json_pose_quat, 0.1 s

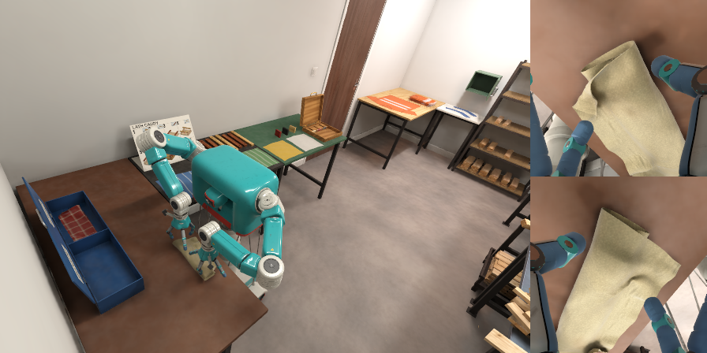R 313 -22 74, 0 -2 -100, -91 42 0, 70, tips 0 -42 123, 96 0 108, 0 42 123, -96 0 108. L 330 191 63, 1 -1 -100, 98 19 0, 70, tips 0 42 123, 94 0 110, 0 -41 123, -96 0 108. Base. Camera 868 783 1116, -68 -47 -56, -65 75 15
{"right": {"position": [0.313, -0.022, 0.074], "rotation": [0.006, 0.538, -0.843, 0.006], "gripper": 0.070, "thumb": [0.000, -0.042, 0.123], "index": [0.096, 0.000, 0.108], "middle": [0.000, 0.042, 0.123], "ring": [-0.096, 0.000, 0.108]}, "left": {"position": [0.330, 0.191, 0.063], "rotation": [0.004, 0.638, 0.770, -0.001], "gripper": 0.070, "thumb": [0.000, 0.042, 0.123], "index": [0.094, 0.000, 0.110], "middle": [0.000, -0.041, 0.123], "ring": [-0.096, 0.000, 0.108]}, "base": [0.000, 0.000, 0.000]}

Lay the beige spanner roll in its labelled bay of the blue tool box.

{"right": {"position": [0.313, -0.022, 0.063], "rotation": [0.006, 0.539, -0.842, 0.004], "index": [0.096, 0.000, 0.109], "ring": [-0.097, 0.000, 0.108]}, "left": {"position": [0.330, 0.190, 0.063], "index": [0.097, 0.000, 0.108]}}
